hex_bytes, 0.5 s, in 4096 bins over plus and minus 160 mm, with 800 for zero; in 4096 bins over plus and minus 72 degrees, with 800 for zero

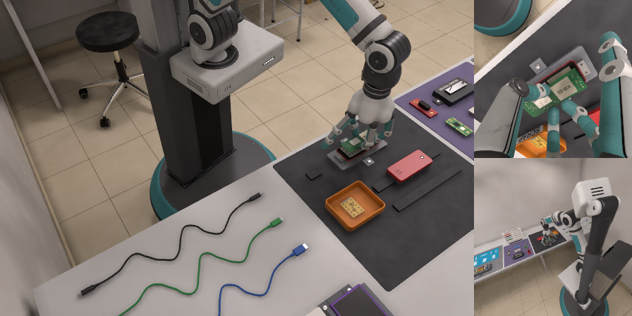R 288 752 699, 0 100 0, 54 0 -84, 26, tips 0 -20 146, 94 -30 143, 12 18 146, -12 18 146, -95 -31 143. Base. Camera 811, -3 76 65, 100 3 0

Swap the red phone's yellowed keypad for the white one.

803801812800800800EE18007EE80D7B881B81D80C8078027F680E80882B80C80B800800800
